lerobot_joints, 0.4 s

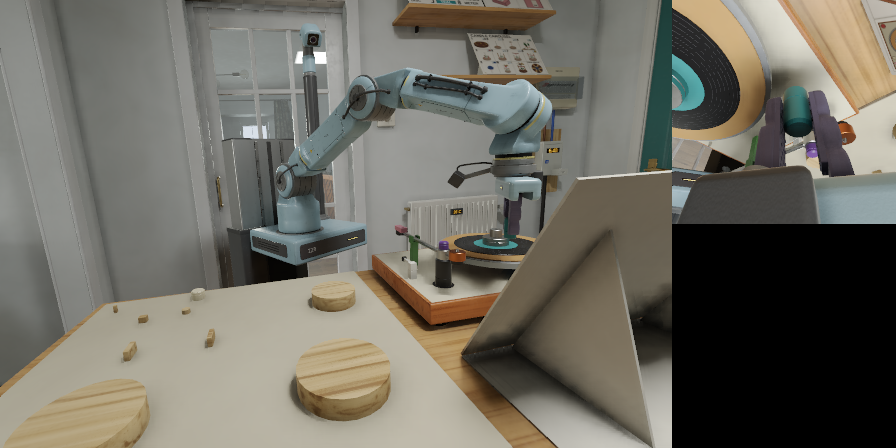R joints 2 56 2 54 -25 82 -56, 736 -14 164, 0 1 -100, 54 -84 0, 19. Torso joints 591. Base. Camera 932 -608 287, -73 65 -19, 67 74 -5
{"j1.pos": 2.2, "j2.pos": 56.4, "j3.pos": 2.5, "j4.pos": 54.5, "j5.pos": -25.4, "j6.pos": 81.8, "j7.pos": -56.4, "grip.pos": 26, "t1.pos": 591.2, "forward.pos": 0.0, "left.pos": 0.0, "turn_left.pos": 0.0}

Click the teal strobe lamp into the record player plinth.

{"j1.pos": 2.2, "j2.pos": 56.5, "j3.pos": 2.5, "j4.pos": 54.3, "j5.pos": -25.4, "j6.pos": 82.0, "j7.pos": -56.5, "grip.pos": 0, "t1.pos": 591.3, "forward.pos": 56.2, "left.pos": 95.7, "turn_left.pos": 0.1}
